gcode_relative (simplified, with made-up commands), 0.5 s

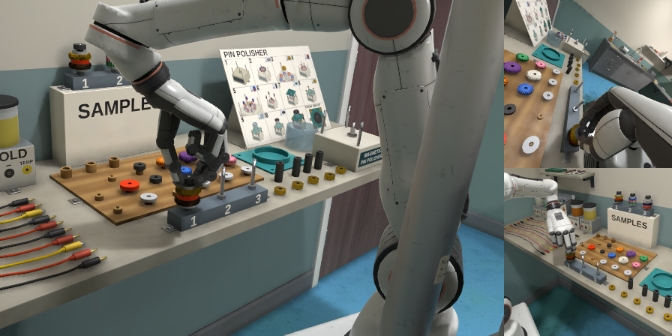R 448 197 96, 0 -1 -100, -13 -99 1, 16, tips 21 46 176, 34 84 178, 8 82 177, -14 61 79, -31 59 72. Base. Camera -359 558 463, 80 -49 -36, -49 -87 10

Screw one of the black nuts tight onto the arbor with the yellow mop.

G91 G1 X0.1 Y1.8 Z-0.4 A0.0 B-0.5 C-58.0 S0.8
